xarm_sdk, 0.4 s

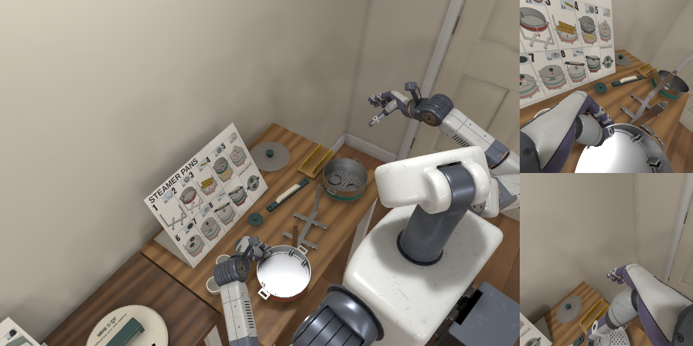R 458 -501 342, 63 44 -64, 58 -82 0, 96, tips 15 -12 123, 21 106 124, 4 106 125, -13 107 122, -28 104 102. L 438 10 100, -32 -68 -66, -94 28 17, 0, tips 14 -37 124, 20 -49 125, 4 -52 124, -13 -51 123, -27 -49 110. Base. Camera -30 459 1233, 48 -44 -76, -70 -71 -3
right.set_servo_cartesian([458.3, -500.7, 342.2, -179.7, -50.0, 34.9])
right.set_gripper_position(850)
right.move_thumb(14.9, -12.1, 123.1)
right.move_index(21.1, 105.7, 124.2)
right.move_middle(4.0, 106.4, 125.3)
right.move_ring(-12.5, 106.8, 121.6)
right.move_little(-28.1, 104.4, 102.2)
left.set_servo_cartesian([437.8, 10.3, 100.1, 165.8, -46.9, -96.3])
left.set_gripper_position(0)
left.move_thumb(13.8, -36.9, 124.4)
left.move_index(20.0, -49.1, 125.2)
left.move_middle(3.9, -52.3, 123.6)
left.move_ring(-12.6, -50.9, 122.8)
left.move_little(-27.2, -49.3, 109.5)
base.move(0.0, 0.0, 0.0)

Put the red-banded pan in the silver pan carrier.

right.set_servo_cartesian([458.1, -500.8, 342.2, -179.7, -50.0, 34.9])
right.move_thumb(14.9, -12.0, 123.1)
right.move_index(21.1, 105.6, 124.3)
right.move_middle(3.9, 106.3, 125.3)
right.move_ring(-12.6, 106.7, 121.6)
right.move_little(-28.1, 104.3, 102.2)
left.set_servo_cartesian([438.4, 9.7, 167.8, 165.2, -46.7, -95.9])
left.set_gripper_position(3)
left.move_thumb(17.9, -57.1, 116.7)
left.move_index(19.6, -40.8, 122.1)
left.move_middle(4.0, -50.6, 123.2)
left.move_ring(-11.4, -43.0, 119.7)
left.move_little(-27.2, -49.2, 109.5)
base.move(0.0, 0.2, 0.0)
